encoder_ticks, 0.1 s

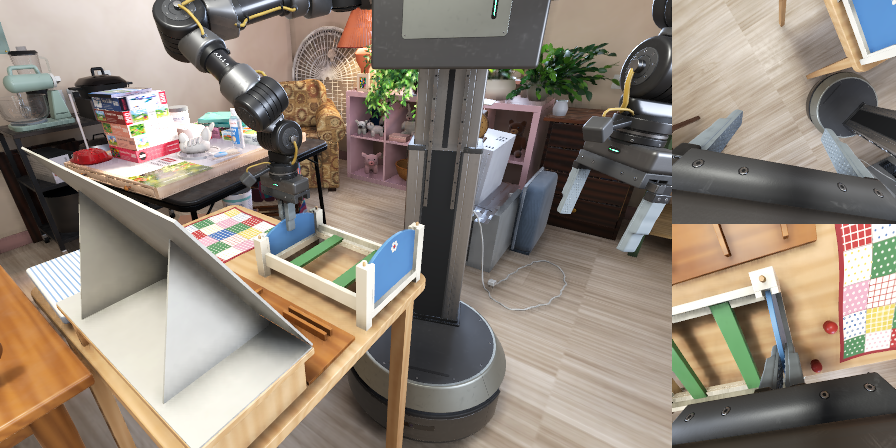R joints 76 47 -123 117 -53 -28 -4, 352 -318 94, 0 0 -100, -37 -93 0, 5. L joints 95 41 -118 115 -57 -7 97, 473 244 231, 8 -15 -99, -89 -45 0, 110. Torso joints 828. Base. Camera 1055 44 491, -84 -29 -46, -31 95 -3
2909,2578,647,3381,1440,1735,2000,5,3134,2512,711,3356,1405,1964,3154,110,828,0,0,2048

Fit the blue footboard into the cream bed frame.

2909,2578,646,3381,1439,1734,2000,40,3134,2512,711,3356,1404,1963,3155,110,828,0,0,2048
